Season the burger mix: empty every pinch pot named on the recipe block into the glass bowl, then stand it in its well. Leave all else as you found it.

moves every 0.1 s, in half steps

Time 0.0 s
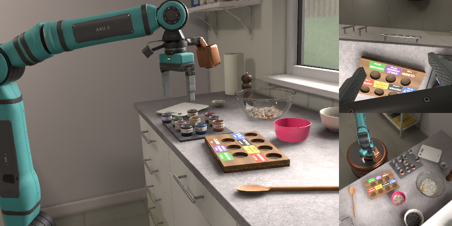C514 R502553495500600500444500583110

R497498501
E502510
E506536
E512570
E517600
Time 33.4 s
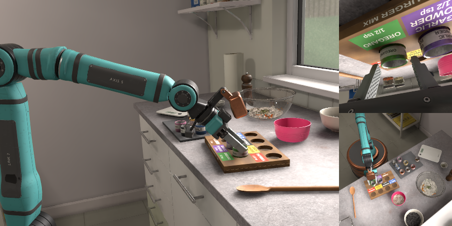C514 R547591487570571492511500599054

R468436552500492500500
R451448582500486500500
R437462607500480500500
R428474622500478500500
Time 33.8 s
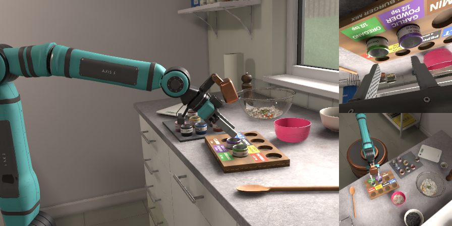C514 R541582498570571496505500600054

R423484632500476500500
R421492636500474500500
R419500637500474500500
R418504637500474500500
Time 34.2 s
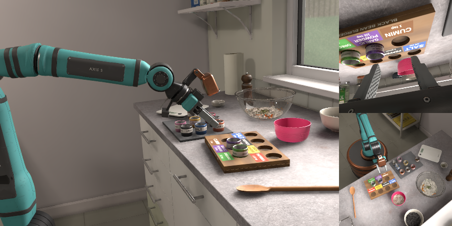C514 R529581519571571505492501600054

R419510634502474500500
R421514632502474500500
R425520624502476500500
R432524616502478500500
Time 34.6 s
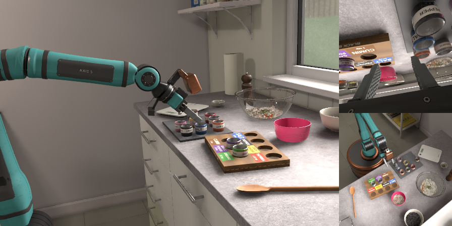C514 R517583540569571515479501598054

R446522588502482500500
R466516555
hold
hold
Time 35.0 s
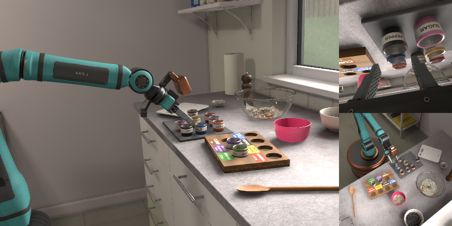C514 R510586552568571520471500596054

hold
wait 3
R501498498
hold
hold
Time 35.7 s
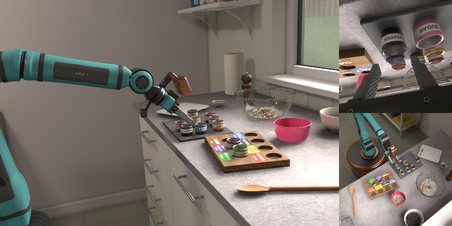C514 R510586552568571521471500596054

hold
hold
R499502504
R500510506
R500522506
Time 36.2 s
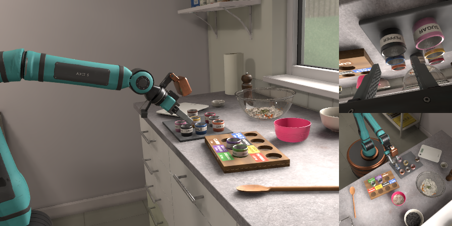C514 R510587552568571521471500596054

R499532504
R498536501
R498534499
R498524499
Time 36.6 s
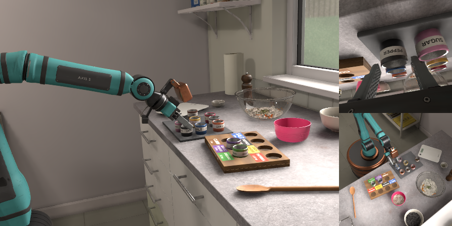C514 R510593553568571521471500596054

hold
hold
hold
R498498499500500500483
hold
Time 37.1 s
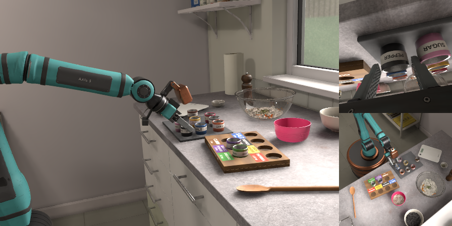C514 R510594553568571521471500596053

hold
hold
R498494499
R498478499500500500492
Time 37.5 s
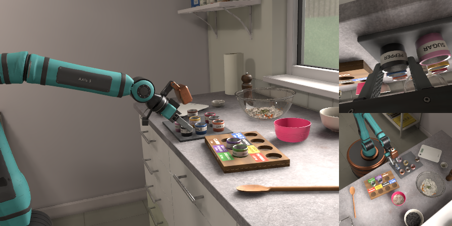C514 R510594553568571521471500596044

R498458499
R500434500
R503420503
R519408514500496500500
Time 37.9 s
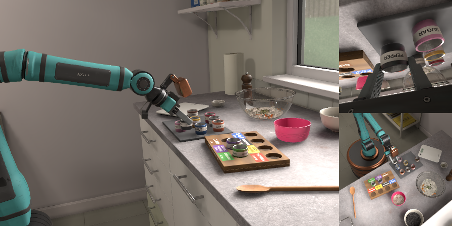C514 R511586553568571521471500596043

R538406526500492500500
R564412545500488500500
R583422556500484500500
R596434566501484498500
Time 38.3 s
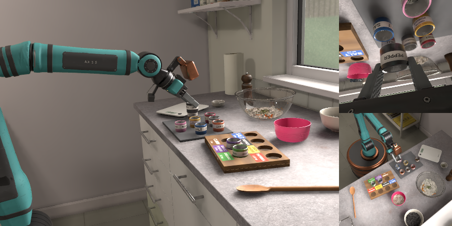C514 R519572559566571524466500594043

R603444569501482498500
R605454573501484498500
R608460573501484498500
R611468576501484498500
